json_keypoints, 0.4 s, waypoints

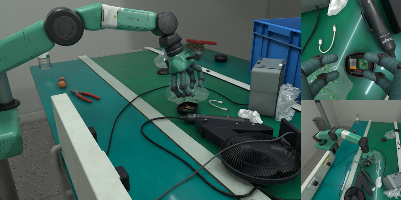R 187 740 70, 21 33 -92, 46 -86 -21, 44, tips 18 -29 133, 18 31 135, -18 30 135, -18 -30 135. Camera 918 223 420, -83 40 -39, 45 89 -4
{"arm": {"points": [162.7, 699.9, 180.3, 172.7, 767.3, 76.5, 202.1, 712.2, 63.2], "thumb": [18.4, -29.3, 132.9], "index": [18.4, 30.6, 135.2], "middle": [-18.4, 30.4, 135.1], "ring": [-18.4, -30.3, 135.1]}}

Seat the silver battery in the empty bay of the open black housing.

{"arm": {"points": [152.7, 677.2, 234.4, 157.0, 755.4, 132.9, 199.1, 677.7, 114.9], "thumb": [18.4, -43.0, 145.5], "index": [18.4, 43.6, 145.2], "middle": [-18.4, 43.3, 145.5], "ring": [-18.4, -43.2, 145.4]}}
